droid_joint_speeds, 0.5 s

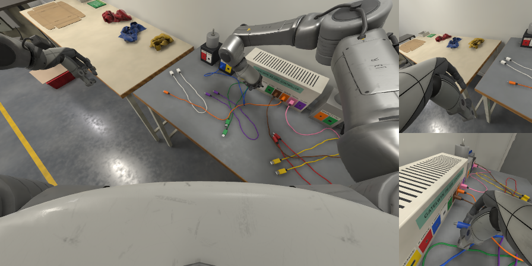R joints 87 38 -101 66 -98 102 4, 665 -269 891, 30 -27 -91, -67 -74 0, 2, tips 18 37 122, 19 62 123, 7 49 68, -11 46 60. L joints 91 107 -99 117 -94 36 -124, 532 389 1048, 9 -33 -94, -97 -26 0, 13, tips 16 -30 122, 18 -71 124, 6 -47 80, -11 -43 71. Torso joints 710. Base. Head 0 62. Camera 120 2 1390, 47 0 -88, 0 -100 0

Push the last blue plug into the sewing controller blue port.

[-0.10, -0.09, -0.02, -0.29, -0.05, -0.10, -0.14, 1.00, 0.000, -0.003, 0.001, -0.001, 0.003, 0.001, 0.000, 0.000, 0.000, 0.000, 0.000, 0.000, 0.00, 0.00, 0.00, 0.00, 0.00, 0.00, 0.00, 0.87, 0.000, 0.000, 0.000, 0.000, 0.000, 0.000, 0.000, 0.000, 0.000, 0.000, 0.000, 0.000, 0.000, 0.000, 0.000, 0.000, 0.00, 0.00]
